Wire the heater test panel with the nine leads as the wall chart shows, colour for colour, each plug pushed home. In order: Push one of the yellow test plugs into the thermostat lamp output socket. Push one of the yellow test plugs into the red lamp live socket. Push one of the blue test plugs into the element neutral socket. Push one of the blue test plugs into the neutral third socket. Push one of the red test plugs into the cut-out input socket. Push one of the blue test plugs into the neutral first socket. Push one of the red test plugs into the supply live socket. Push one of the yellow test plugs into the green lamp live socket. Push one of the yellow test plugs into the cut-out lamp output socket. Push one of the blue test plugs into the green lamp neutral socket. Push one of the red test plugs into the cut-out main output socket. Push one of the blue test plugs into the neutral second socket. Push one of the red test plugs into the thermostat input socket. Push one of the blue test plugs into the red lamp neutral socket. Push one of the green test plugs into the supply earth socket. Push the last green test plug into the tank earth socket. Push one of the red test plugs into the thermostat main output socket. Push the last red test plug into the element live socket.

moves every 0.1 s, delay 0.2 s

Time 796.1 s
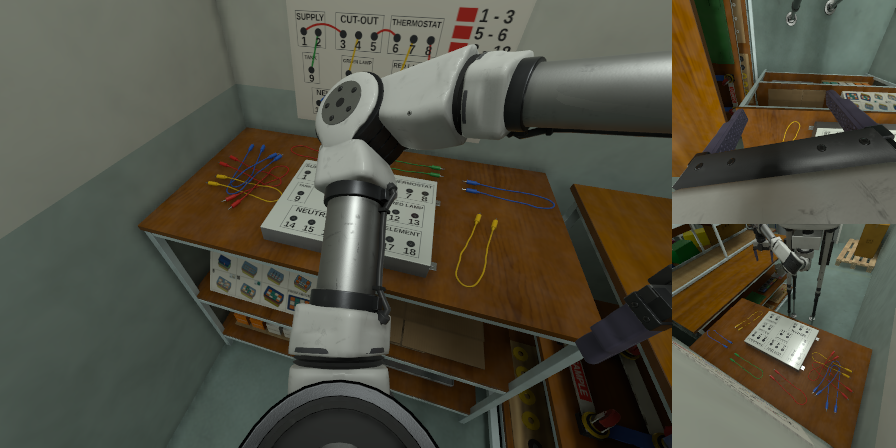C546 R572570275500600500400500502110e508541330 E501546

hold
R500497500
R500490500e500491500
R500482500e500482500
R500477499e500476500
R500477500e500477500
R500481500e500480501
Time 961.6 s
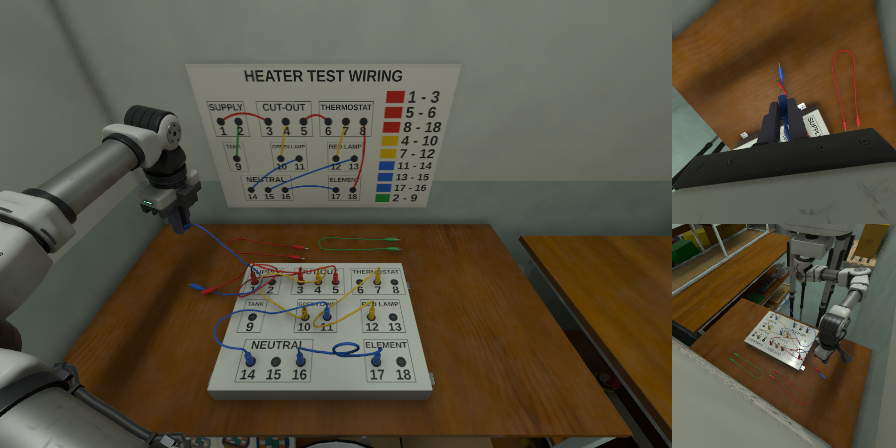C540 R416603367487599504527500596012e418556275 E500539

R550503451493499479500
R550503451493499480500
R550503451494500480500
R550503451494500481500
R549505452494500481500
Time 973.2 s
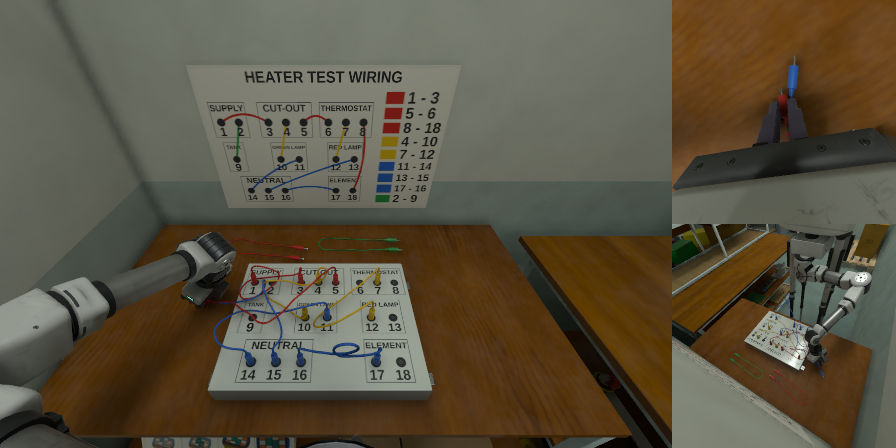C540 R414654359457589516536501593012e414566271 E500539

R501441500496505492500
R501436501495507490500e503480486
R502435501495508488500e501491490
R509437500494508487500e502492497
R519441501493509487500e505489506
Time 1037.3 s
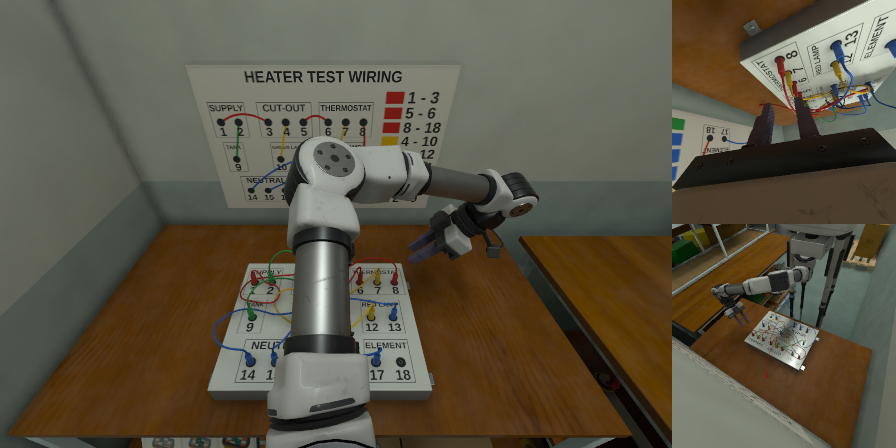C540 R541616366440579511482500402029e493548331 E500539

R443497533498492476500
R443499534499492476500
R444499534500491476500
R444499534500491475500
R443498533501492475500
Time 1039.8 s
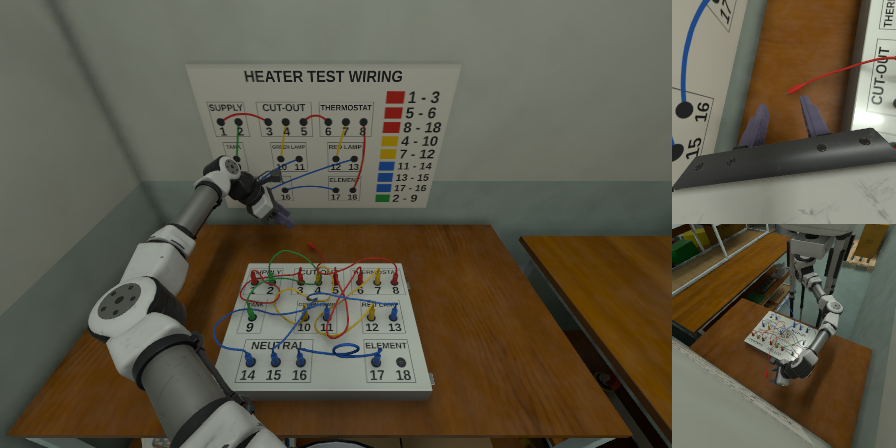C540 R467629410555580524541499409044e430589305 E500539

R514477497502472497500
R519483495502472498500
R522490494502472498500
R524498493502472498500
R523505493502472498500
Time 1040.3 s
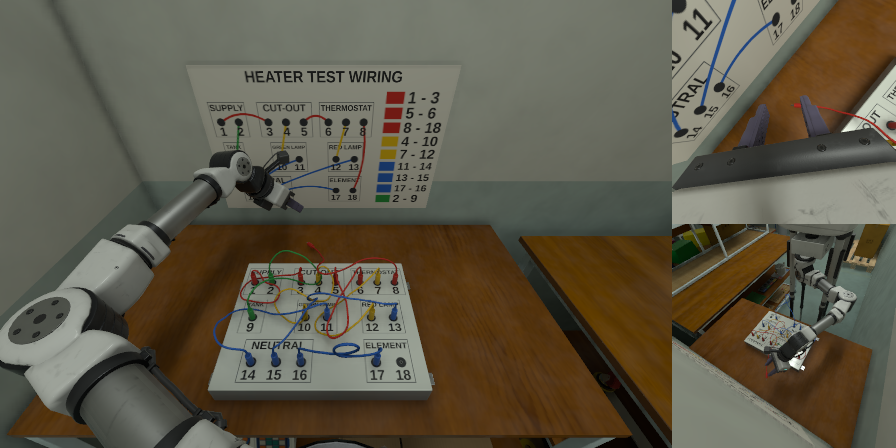C540 R472616409539577551580500440044e422577293 E500539

R521513494502472498500e509474506
R517518495502471498500e511488514
R512523497502471498500
R507525498503471499500
R504528499503471500500
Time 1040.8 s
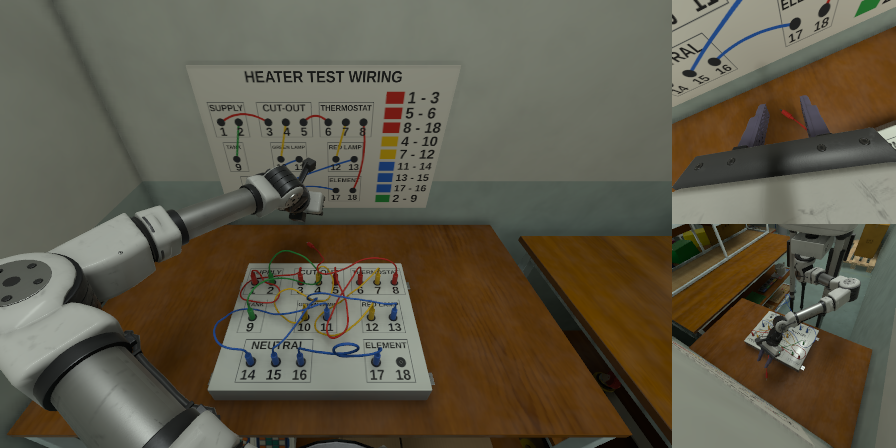C540 R482619406510573567599499486044e424563294 E500539

R502528499503471501500
R500530500502471501500
R498532500502472501500
R498532500502475501500
R499529499502480501500
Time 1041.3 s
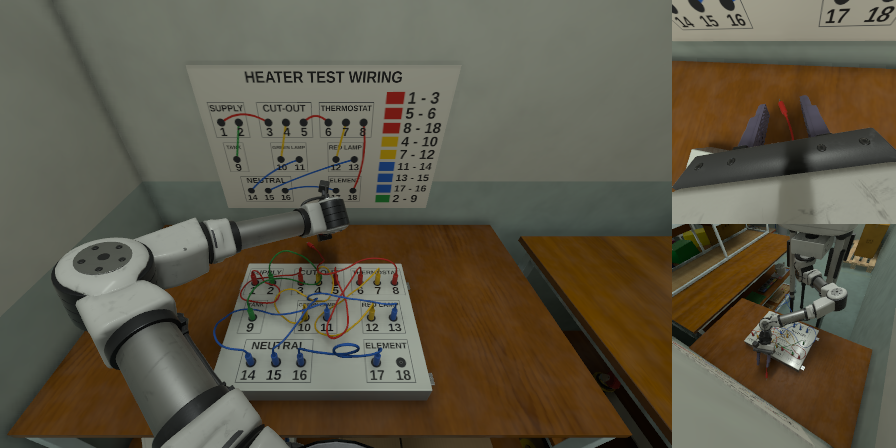C540 R485633405475570567593499536044e433571308 E500539

R499520499501488501500
R500510500
R499504500
hold
hold
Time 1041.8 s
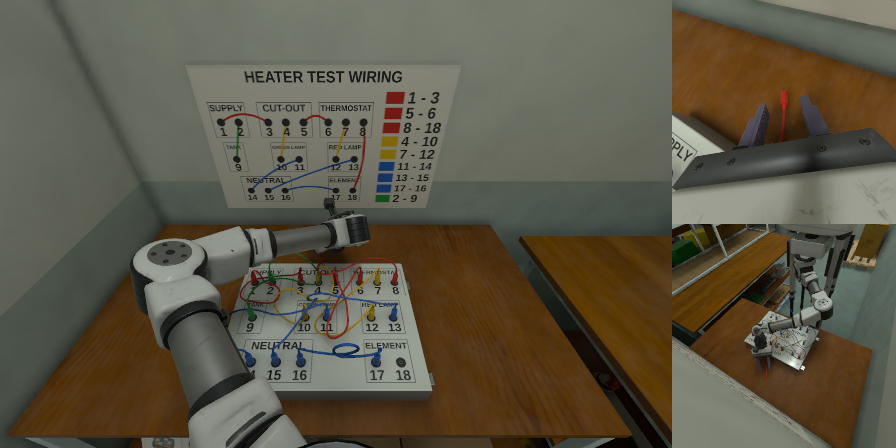C540 R484645405455567559579499561044e441580317 E500539

hold
R499497501492503495500
R498494502485506491500
R496491502482507488500
R496491502483507488500
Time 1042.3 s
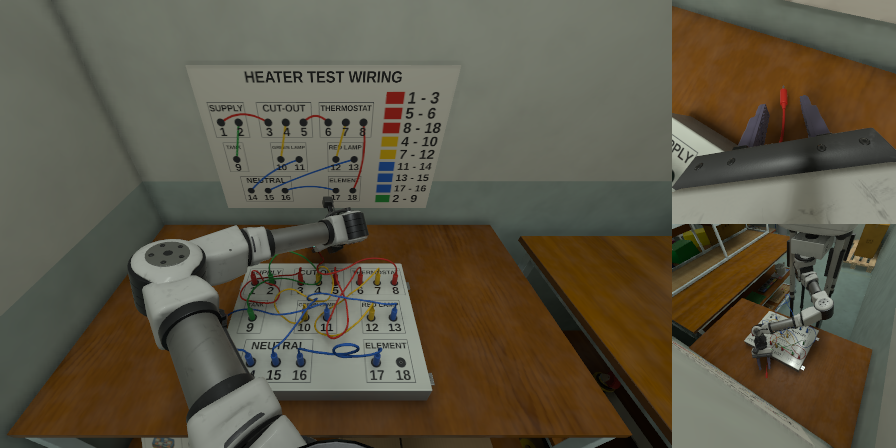C540 R484645405460573555581500559044e441580316 E500539

R496492503489505492500
R497495502495502496500
R498498501
hold
R500499500500500500500
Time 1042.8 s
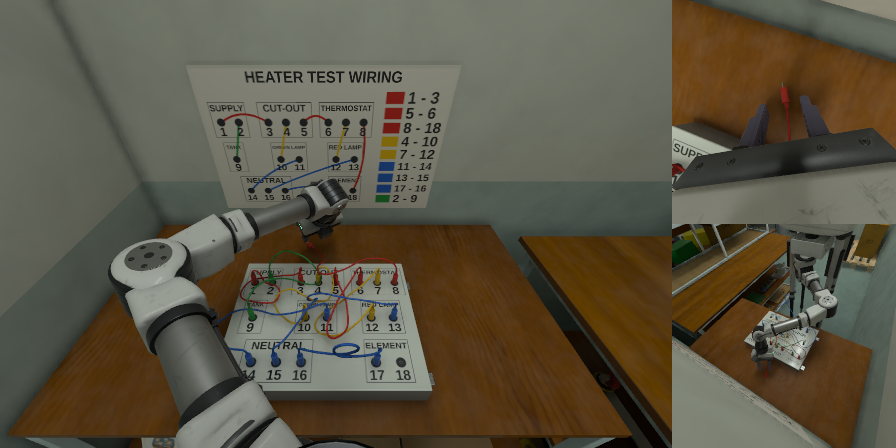C540 R482641406475588541585500552044e438578314 E500539

hold
R499503501500500500482
R496518506499500500500
R493532511498500500500
R494533510497499499500
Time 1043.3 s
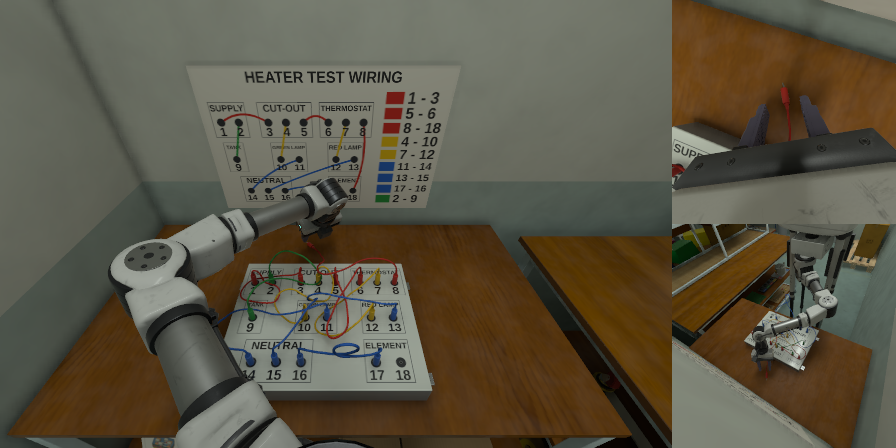C540 R482642407475588541585500552044e438578314 E500539

R496522506
R498511502
R499506501
hold
hold
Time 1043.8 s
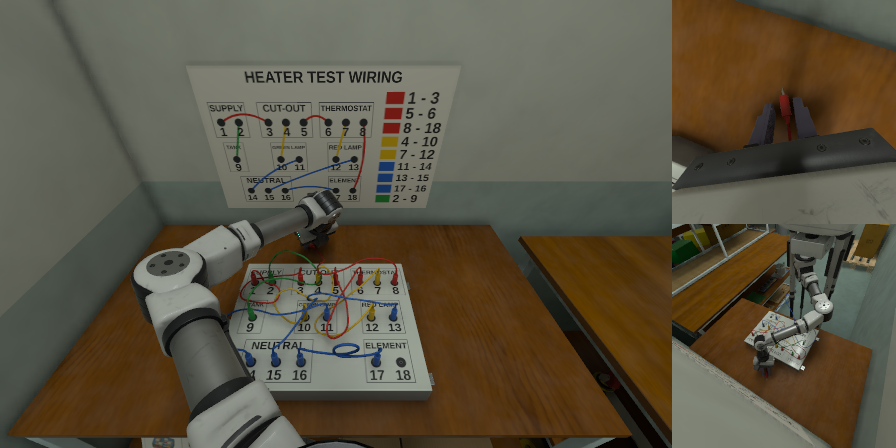C540 R479654410475589538585501553026e441584316 E500539

hold
R500499500500500500474
R500500500
hold
hold
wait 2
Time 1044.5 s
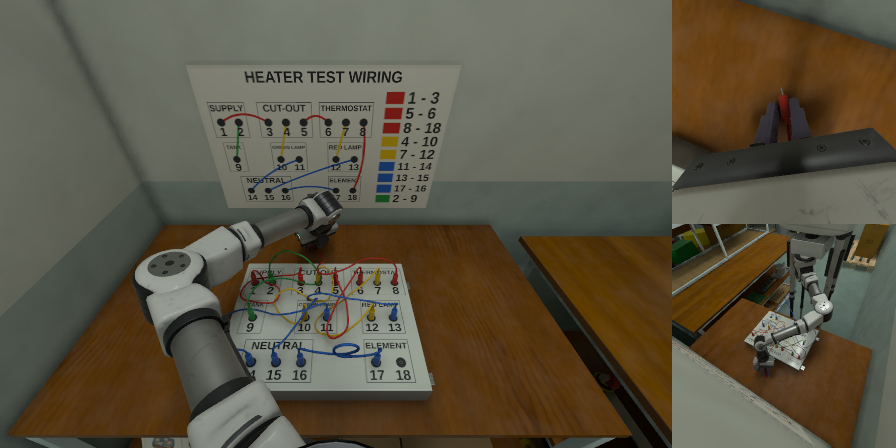C540 R479655410475589538585501553012e441585316 E500539

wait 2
R500485500
R500468500499500499500
R500451499496497497500
R500443499493495496500
R501438500491493494500
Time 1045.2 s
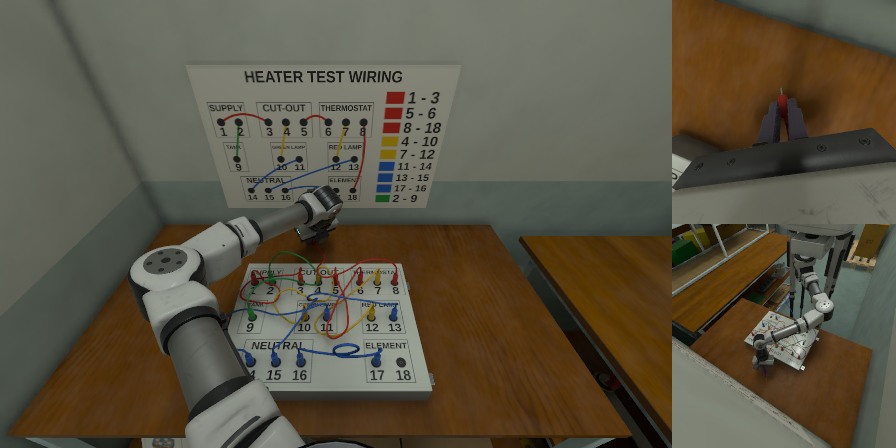C540 R479649410476589538585501553012e440582316 E500539

R501437499490493493500
R504437494490492492500
R507441486490492492500
R516453471489491491500
R523468457489491490500
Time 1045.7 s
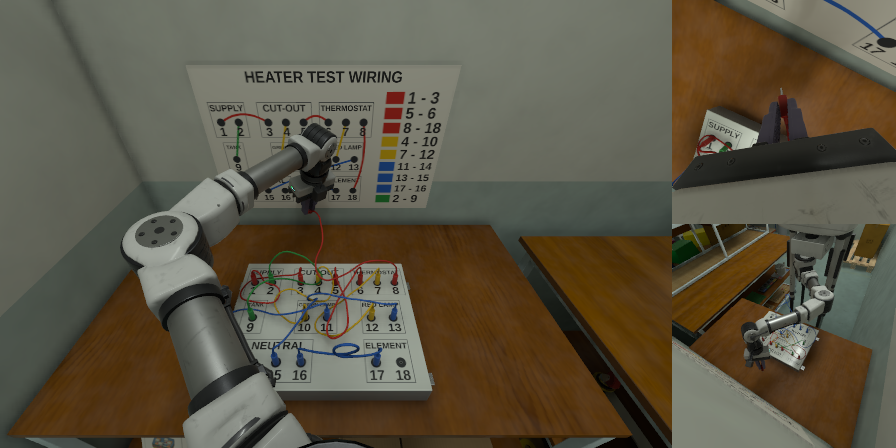C540 R480617409482596521578501563012e445567318 E500539

R529485448489491490500
R531496444489491489500
R532502442489491488500e482500484
R531502442489490488500e481494480
R532502441489490488500e481498480
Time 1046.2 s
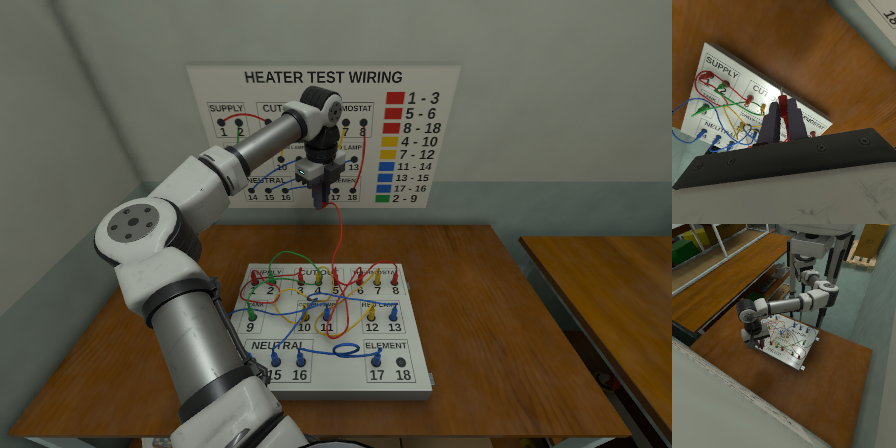C540 R492602388497600502567500574012e442562314 E500539

R532502442490490487500
R532503442490490486500
R532502442491490486500
R533502442492491486500
R533502442492491486500
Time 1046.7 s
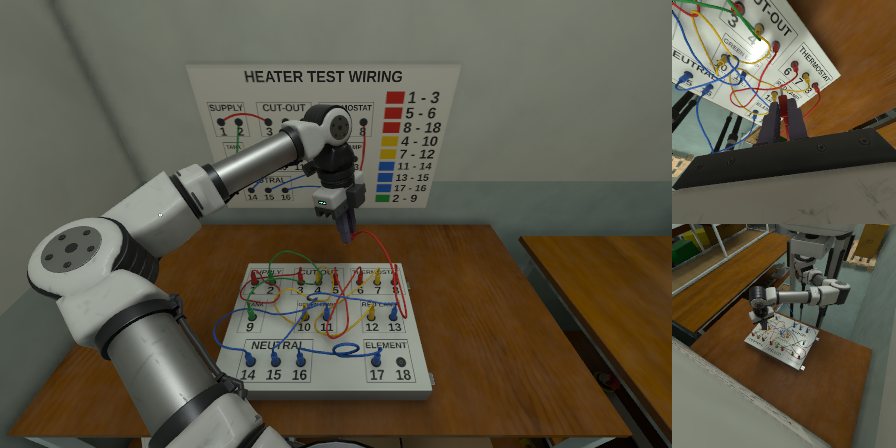C540 R508603358520597487553500585012e432562304 E500539

R533503442492491487500
R532506443493491487500e483521480
R529518448495491487500e484530480
R525532455495492487500
R517544470496493488500
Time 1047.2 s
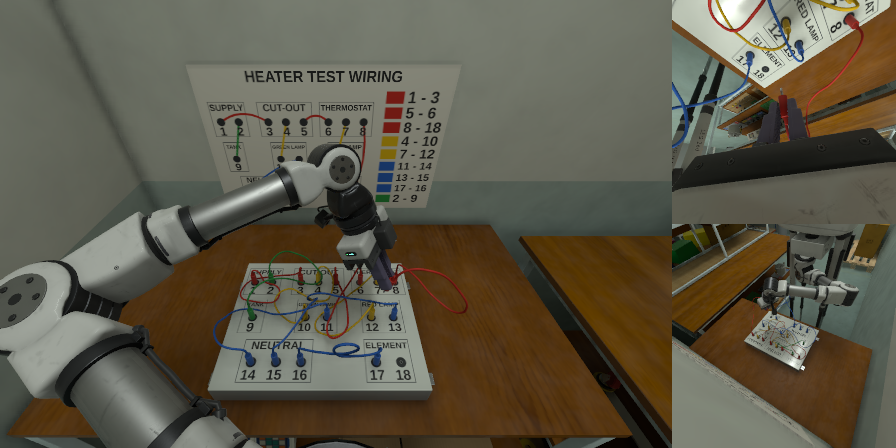C540 R525604329544588481539501592012e423570294 E500539

R510549485497494490500
R504548495498495493500
R501543498499497495500e496531485
R499532500e498522490
R499520500e499511495
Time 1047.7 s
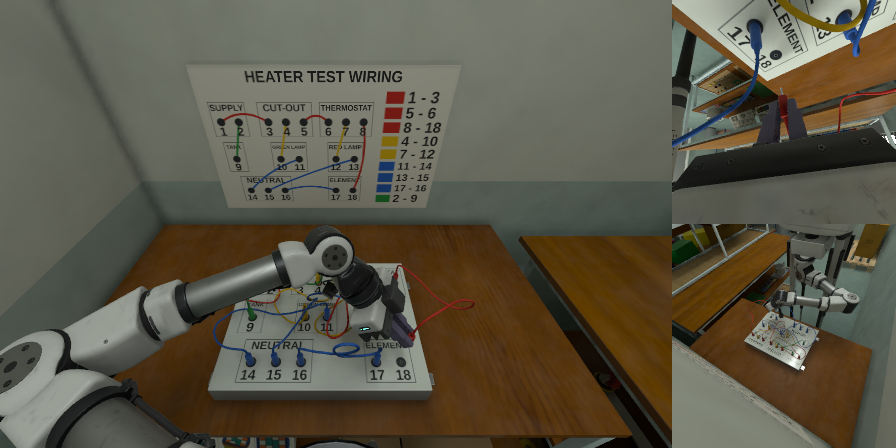C540 R533625315561577481528501596012e417589284 E500539

R500510501e500505499
Re500503500
hold
hold
hold
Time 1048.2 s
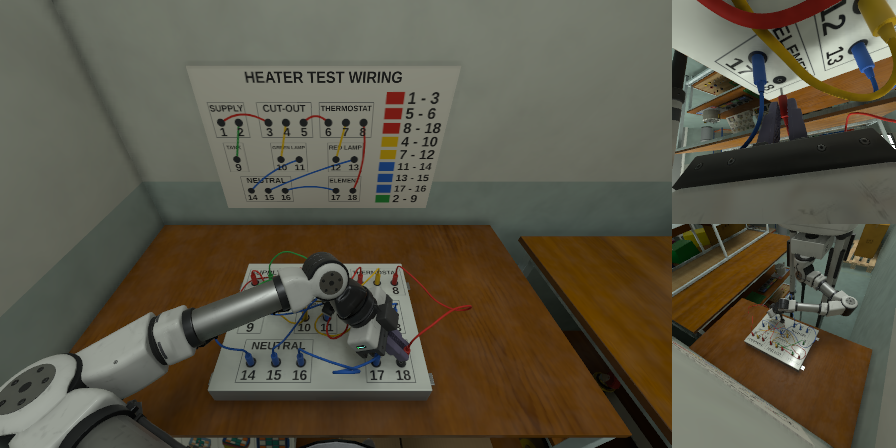C540 R533635315563575482527500596012e417596281 E500539

hold
hold
R499501500499499499500
R499502500
R499504500499500499500
R500505500
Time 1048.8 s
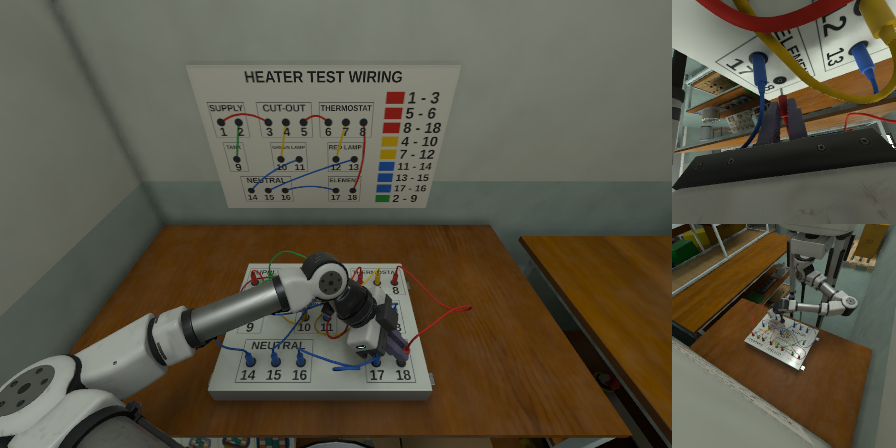C540 R532635315564575482526501596012e417596281 E500539

R500505500
R500505500
R500505500
R500505500
R500505500
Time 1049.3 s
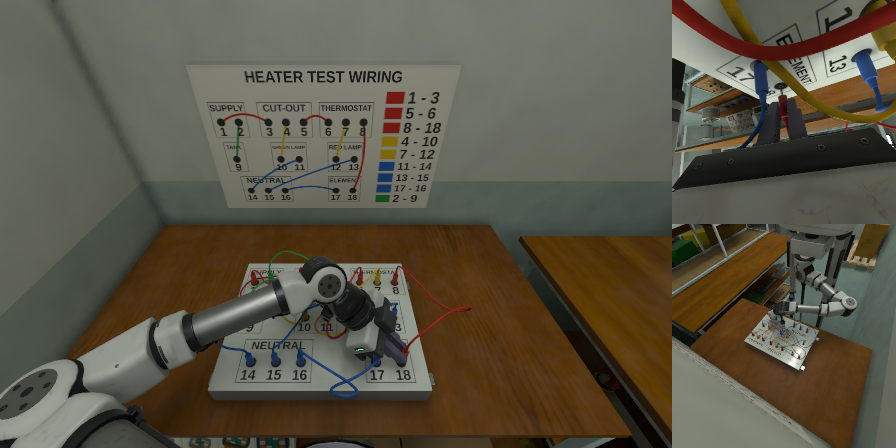C540 R532637315564575481527501596012e417597280 E500539

R500506500
hold
hold
hold
hold
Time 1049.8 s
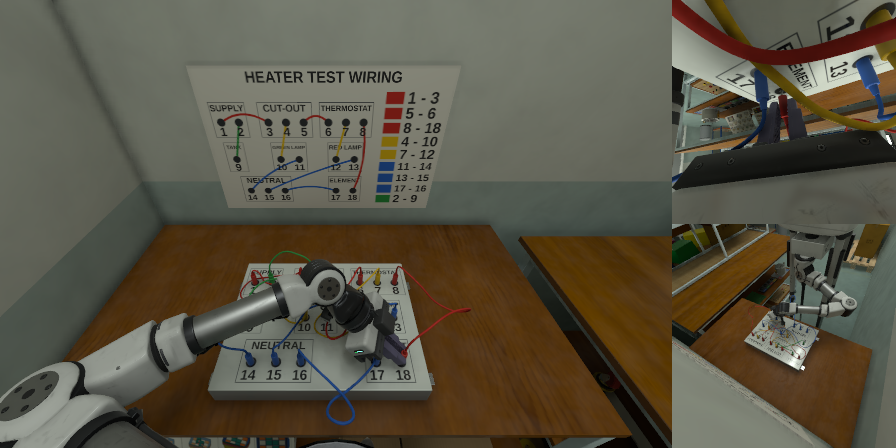C540 R532639316564574482527501596012e416598280 E500539

hold
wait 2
R501501499500500501500
R501500499500500502500
R501501499
R500503499500500501500
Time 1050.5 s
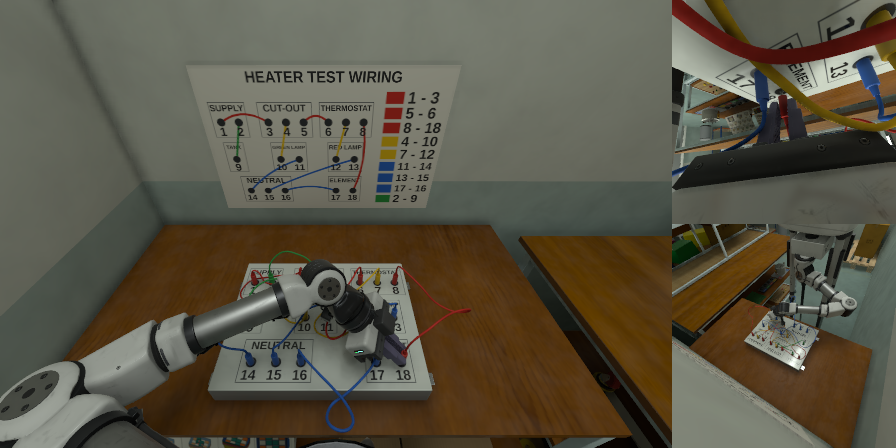C540 R532639316564575482526501596012e417598280 E500539

R500505499
R500507499
R500509500
R500510500
R501511500
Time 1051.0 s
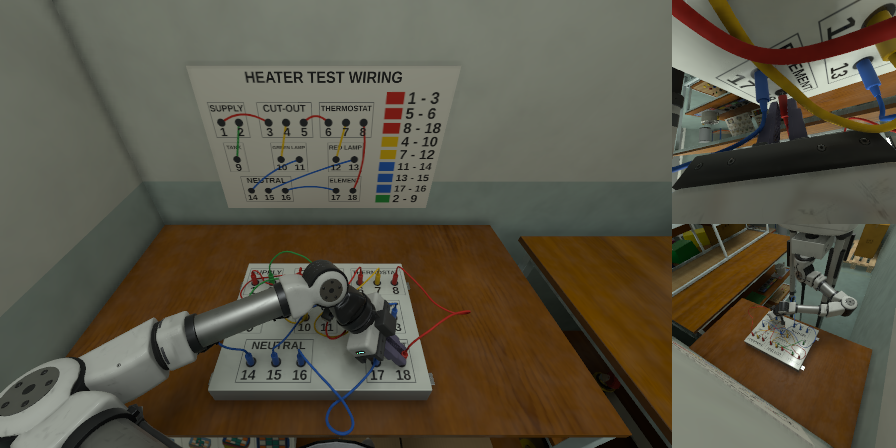C540 R532639316563576483526500597012e417597281 E500539

R501513500
R501511499
R501514500
R501501500500500501500
hold
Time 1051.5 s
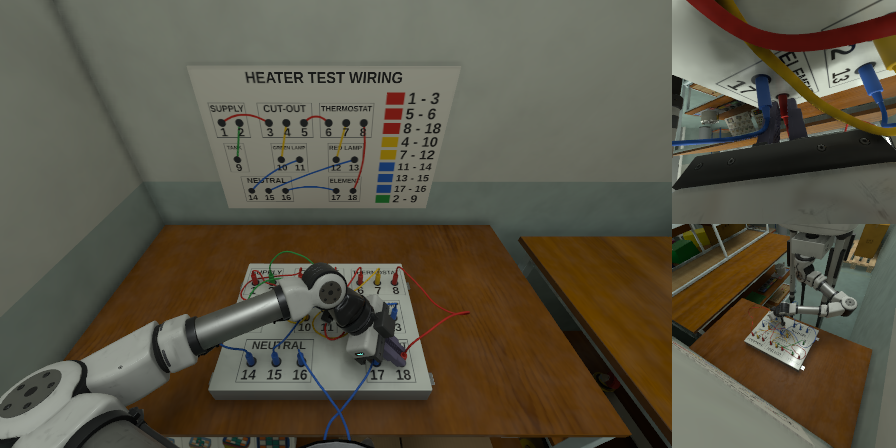C540 R532641316564575483526500597012e417598281 E500539

R501500500500501501500
hold
hold
hold
R501500500500500500517
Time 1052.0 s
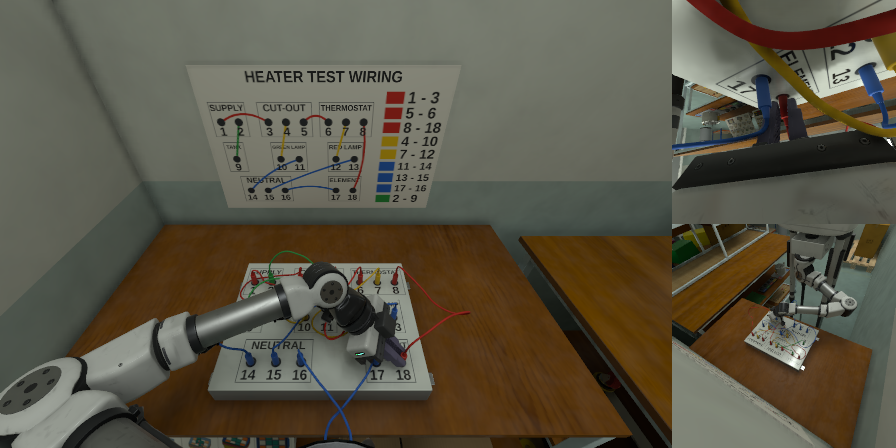C540 R532641315563576482526501596012e417597281 E500539

hold
hold
hold
hold
hold
hold
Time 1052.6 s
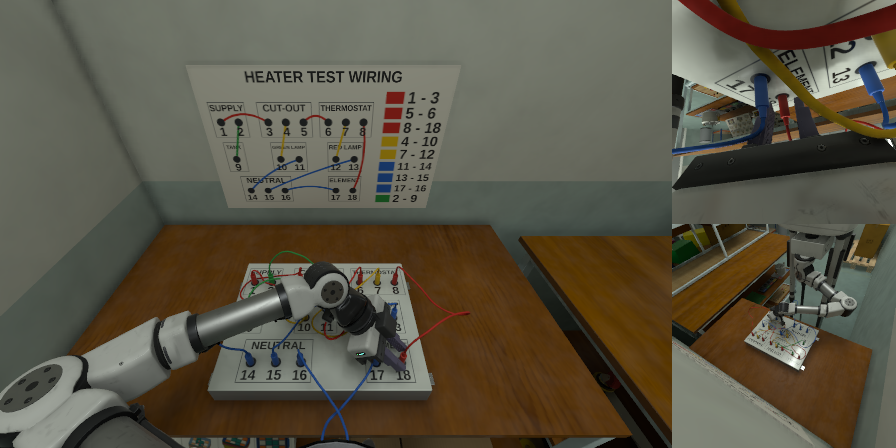C540 R532641315562576482526501596029e417597281 E500539

hold
R494490501
R489478502
R490463502501500502500
R495452500502501506500
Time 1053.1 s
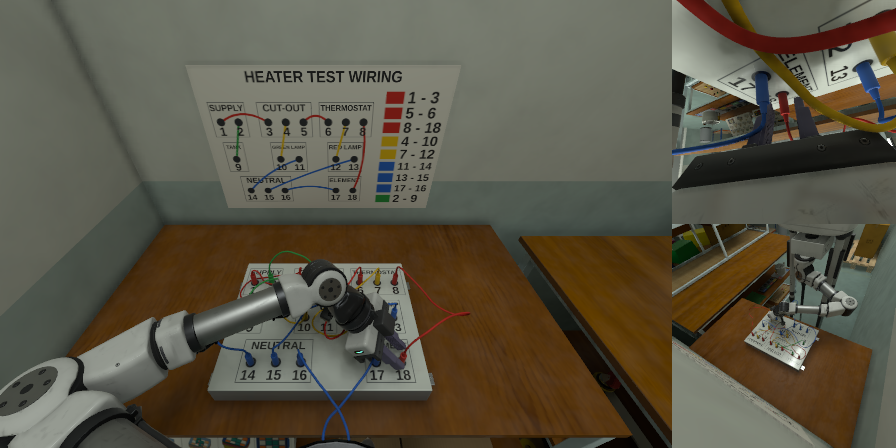C540 R531638316563576482526501596029e416596280 E500539

R502446497503501512500
R509445494504500516500e516437530
R518454488504500517500e523435533
R524465484503500515500e531440533
R526476483503501512500
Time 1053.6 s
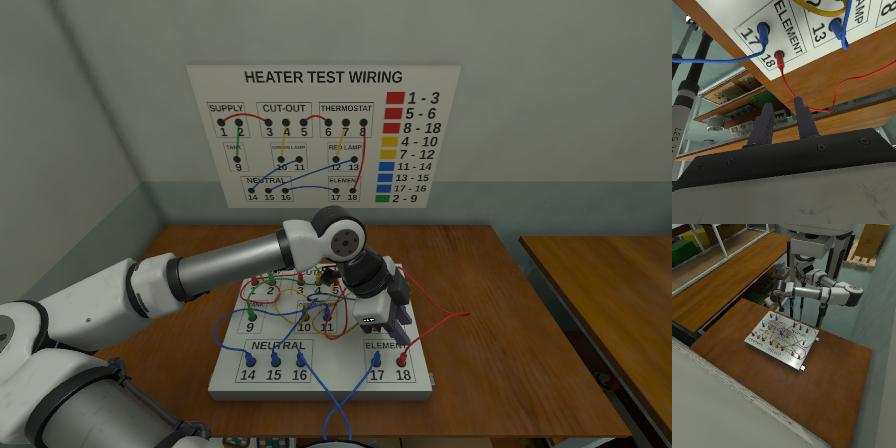C540 R531613315548587487526500597029e418575286 E500539

R523484485502500509500
R514492490501500505500
hold
hold
hold
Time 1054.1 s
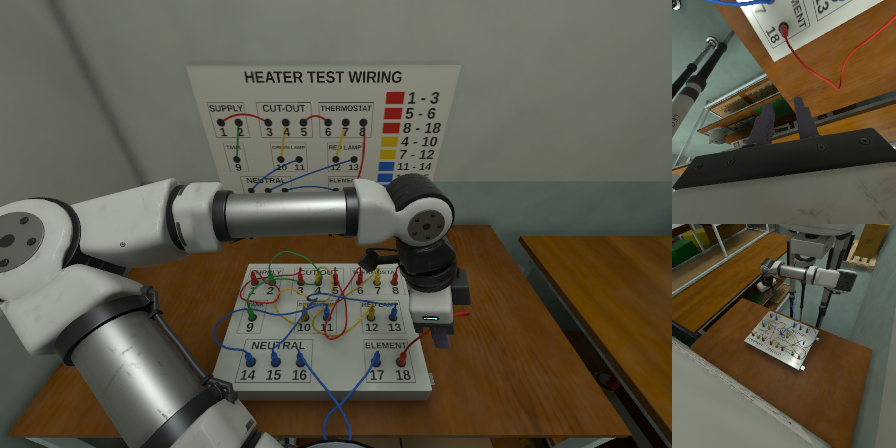C540 R540604308532594491526501597029e432551299 E500539

R500500500
hold
hold
hold
hold
